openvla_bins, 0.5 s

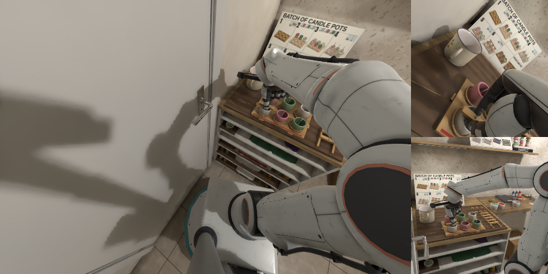R 310 -162 677, 18 59 79, 58 -71 40, 2, tips 21 50 176, 23 83 178, 10 63 92, -14 59 82, -31 59 74. Camera 578, 0 -51 -86

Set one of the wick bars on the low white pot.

128 128 128 128 128 128 8 128 121 129 127 134 130 128 128 128 128 128 128 128 128 128
